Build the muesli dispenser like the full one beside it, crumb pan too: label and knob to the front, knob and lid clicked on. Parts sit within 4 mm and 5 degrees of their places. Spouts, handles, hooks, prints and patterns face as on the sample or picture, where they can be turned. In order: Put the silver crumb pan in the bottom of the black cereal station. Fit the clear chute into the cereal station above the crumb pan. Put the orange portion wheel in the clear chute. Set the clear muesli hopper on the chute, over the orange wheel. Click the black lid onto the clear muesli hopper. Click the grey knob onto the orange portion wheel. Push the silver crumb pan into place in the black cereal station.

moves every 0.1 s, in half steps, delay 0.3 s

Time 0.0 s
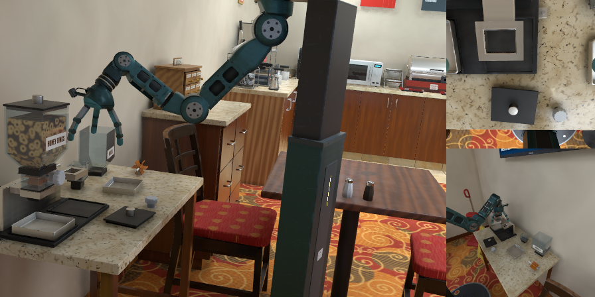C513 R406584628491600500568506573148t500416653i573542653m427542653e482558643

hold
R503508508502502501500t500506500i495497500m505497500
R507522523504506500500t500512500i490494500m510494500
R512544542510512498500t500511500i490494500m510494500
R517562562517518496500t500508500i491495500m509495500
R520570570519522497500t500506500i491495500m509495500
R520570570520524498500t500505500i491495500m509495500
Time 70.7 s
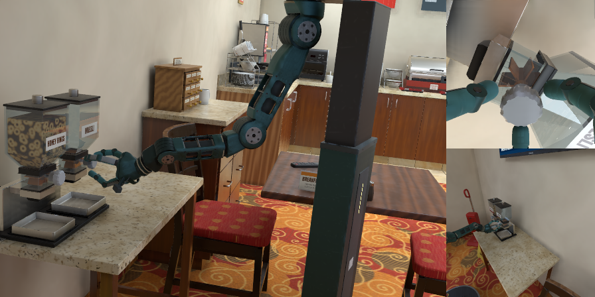C513 R408603619403499523502400504053t500466652i530518652m470517652e526571624

R578498482
R572500486
R555500489
R529500493
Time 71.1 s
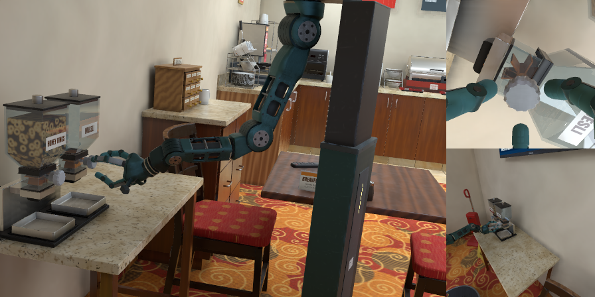C513 R417603617403499523502400504054t500465653i531518652m470517653e537575626

hold
hold
hold
R500512504499500493500t500503500i498499500m503499500
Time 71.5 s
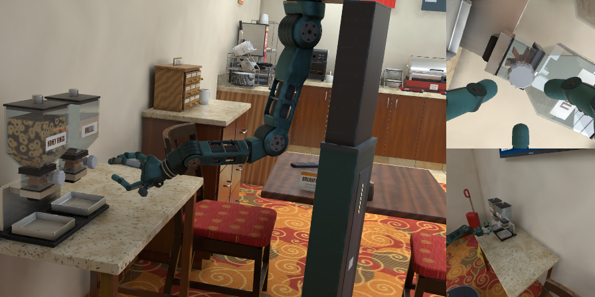C513 R427603615403499523502400504054t500465653i531518652m470517653e544576627

R500524511496498483500t500505500i496498500m504497500
R498534514496498474500t500505500m504497500
R495538515496500470500t500505500i496498500m504497500
R494538515495500467500t500505500i496498500m504497500
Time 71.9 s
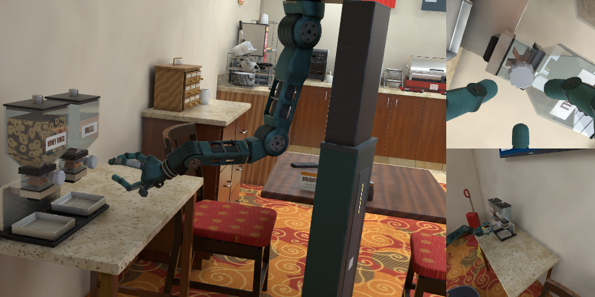C513 R427605615403502523499400505051t500467653i530517652m471517653e543576628

R496538514493498466500t500505500i496498500m504497500
R496534514493498466500t500505500i496498500m504497500
R494534513493500466500t500505500i496498500m504497500
R492532514495500467500t500505500i496498500m504497500
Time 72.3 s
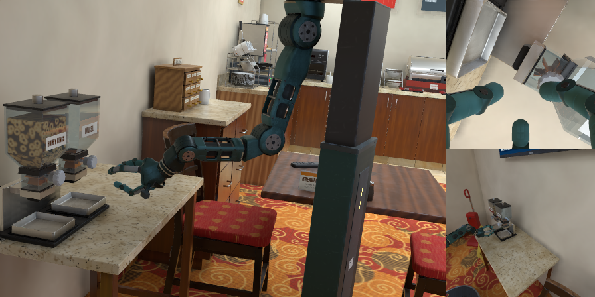C513 R426613618405524522478403508039t500473653i525514652m476514653e539575627

R492534514495498467500t500505500i496498500m505497500
R492534514493498466500t500505500i496498500m505497500
R490536513493498466500t500505500i496498500m505497500
R487538516495500467500t500505500i496498500m505497500
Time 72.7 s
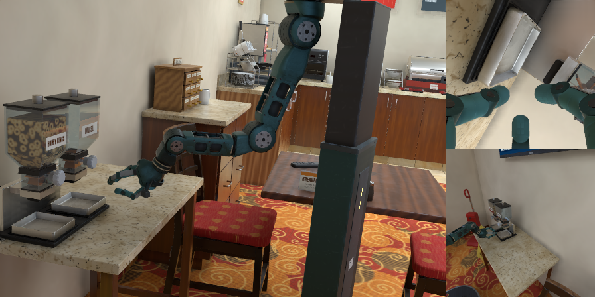C513 R426621621413546519455411512027t500480653i521512652m481511653e530573627

R485538515494500469500t500505500i496498500m505497500
R484532512495500476500t500505500i496498500m505497500
R486526511498498484500t500505500i496498500m505497500
R490520509t500505500i496498500m505497500
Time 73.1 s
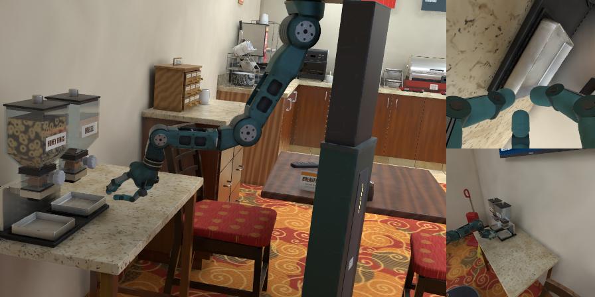C513 R423630624428568516434426515014t500487653i515509652m488507653e517567627

R492516508499500497500t500505500i496498500m505497500
R496510505t500504500i496497500
Ri496497500m504498499
Ri495497500
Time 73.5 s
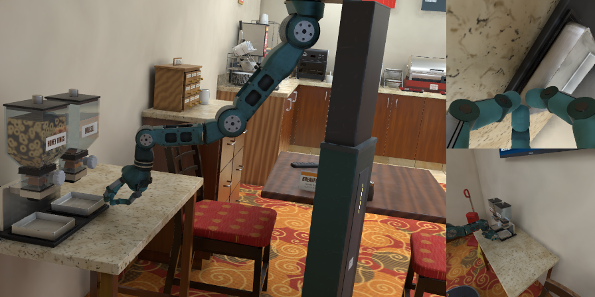C513 R421635626433573514429432516003t500492653i511506653m493504654e510563628

Ri495497500
Rt500505497i496498497m506496496
Ri497498497
R496502500i496498497
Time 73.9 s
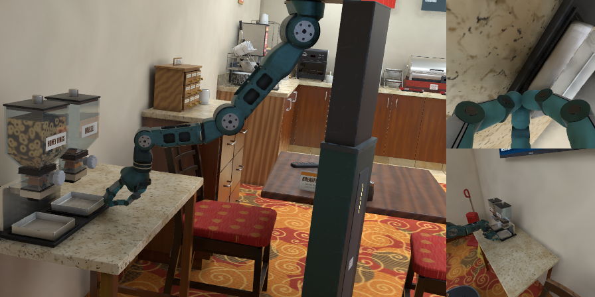C513 R420636626433573514429432516000t500493654i508505654m493504654e509562628

R491504500t500506497i495497497m507496496
R488504501
R488504501
R488502501t500505497
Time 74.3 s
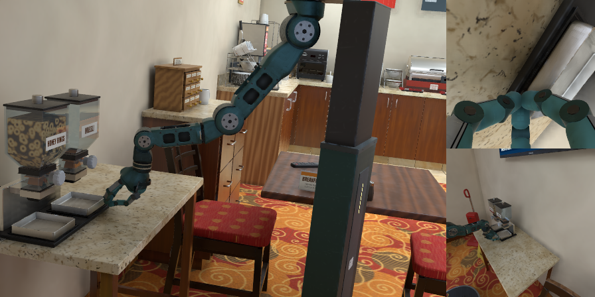C513 R420636626433573514429432516000t500493653i508504653m493504654e508561628

R491502500
R494500499
Rm506496496
hold
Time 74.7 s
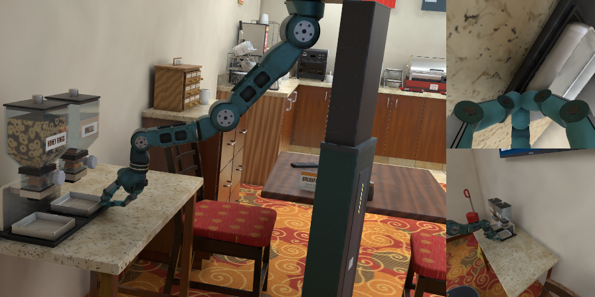C513 R417637627433573515429432516000t500493653i508504652m494504654e505559628

hold
R508490501500498500500t500504498m506497497
R517480505500494500500
R518466519500488500500
R506454531500482500500
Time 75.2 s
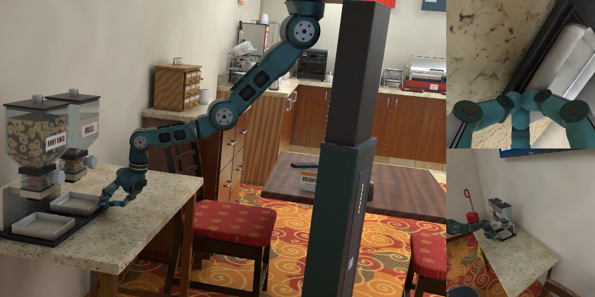C513 R418636627433573514429432515000t500493653i507504652m493504653e505560628

R483454545500478500500m505497497
R460464552500474500500
R443474556500472500500
R439480554501472498500
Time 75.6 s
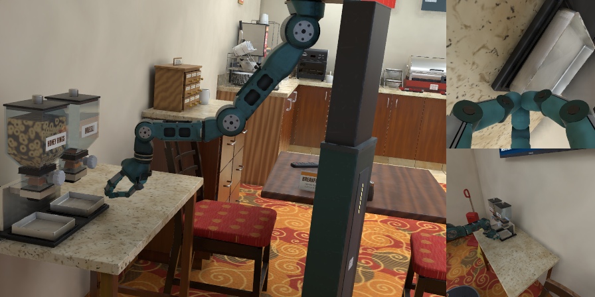C513 R419628632432573506427432507000t500493653i507504652m493504653e510563632

R450484544501478498500
R464488532502486501500
R482494516502492501500
R493498506500498500500
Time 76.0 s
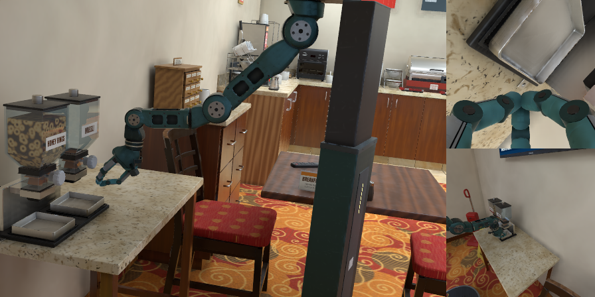C513 R407623642432573493427432493000t500493653i507504652m493504653e497552639

Rt500503498
hold
hold
R500510500e501512498
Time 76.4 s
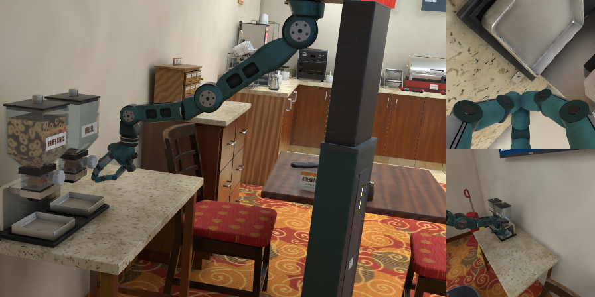C513 R405623644432573491427432491000t500493653i507504652m493504653e493548641

R500526500m504497497e501528498
R500542500t500503498e500542500
R500550500e498544499
R500554500e496540500
R500546500e498540499
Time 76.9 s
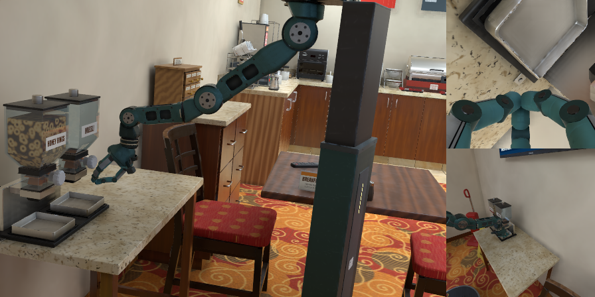C513 R405626644432573491427432491000t500492653i507504652m493504653e493552641

R500532500e504548500
R500516500e505532498
R500504500
hold
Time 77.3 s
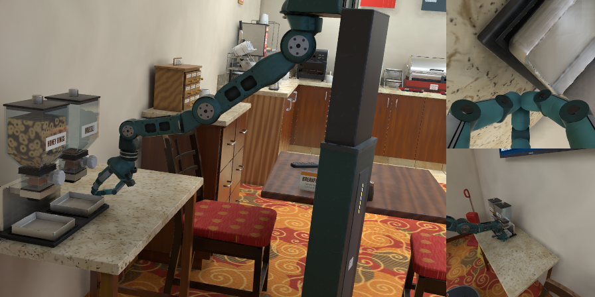C513 R405637644432573491427432491000t500492652i507504652m493504653e493561641

hold
hold
R499500493
R497500486
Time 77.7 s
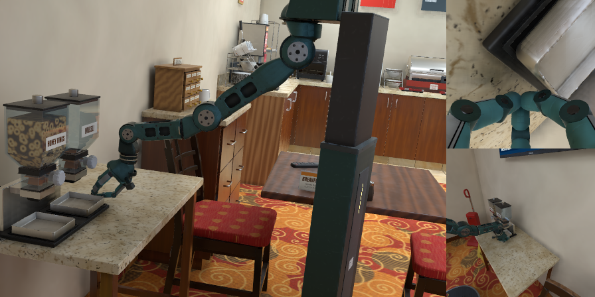C513 R405638644432573491427432491000t500492652i507504652m493504653e493563640

R496500485
R497500488
R498502490
R499502493
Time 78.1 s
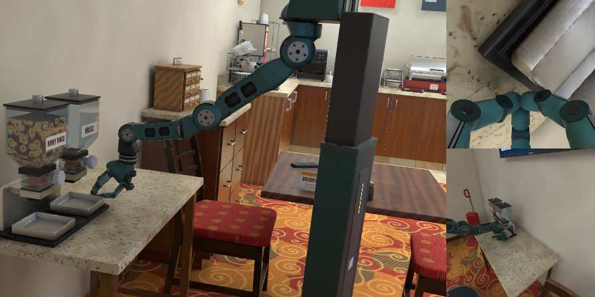C513 R404638642432573491427432491000t500492652i507504652m493504653e493562639

R500500496
hold
hold
hold
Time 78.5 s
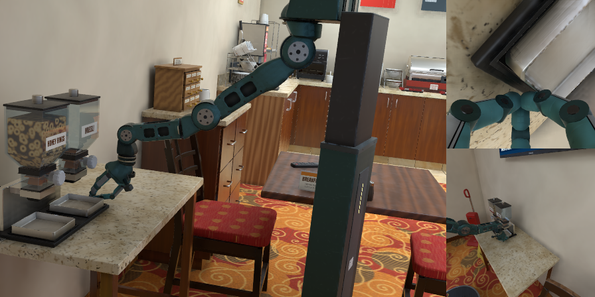C513 R404638641432573491427432491000t500492652i507504652m493504653e492562639

R507494509
R513486521
R525474528
R531462529
R532464523
